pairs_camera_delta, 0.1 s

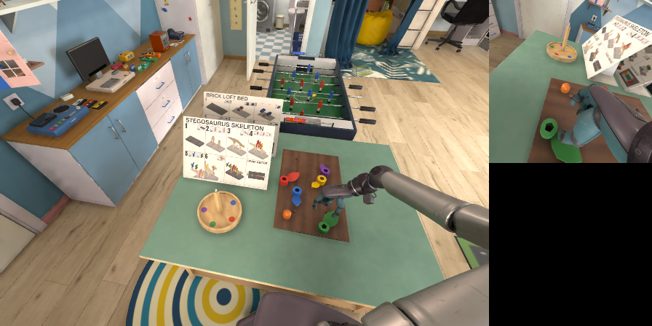R 312 187 804, -14 84 52, -89 -34 31, 38, tips 15 11 124, 15 83 125, 6 44 74, -10 40 66, -21 39 59. Base. Camera 812, -1 -68 -73

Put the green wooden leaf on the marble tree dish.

position x=+33 y=+22 z=-3 rotation rx=-6.5 ry=-9.0 rz=-6.0 grip=+1 thumb thumb_x=+0 thumb_y=-1 thumb_z=+0 index index_x=+0 index_y=+0 index_z=+0 middle middle_x=+0 middle_y=+0 middle_z=+0 ring ring_x=+0 ring_y=+0 ring_z=+0 little little_x=+0 little_y=+0 little_z=+0 | base forward=+0 left=+0 turn_left=+0.0
